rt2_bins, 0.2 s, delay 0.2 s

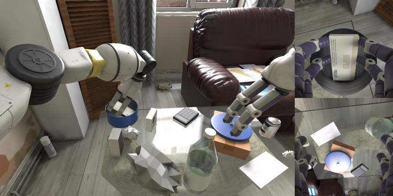R 631 -342 736, 0 0 -100, -8 100 0, 202, tips 29 -117 235, 29 116 235, -29 116 235, -29 -116 235. L 976 259 511, 5 51 -86, 99 -11 0, 74, tips 29 49 234, 29 -50 234, -29 -49 234, -29 50 234. Camera 231 8 1083, 82 8 -56, 9 -100 0

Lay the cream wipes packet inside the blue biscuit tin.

0 128 128 128 128 128 128 0 128 128 128 128 128 128 128 128 128 128 128 128 128 128 128 128 128 128 181 128 128 128 128 128 128 128 128 128 128 128 128
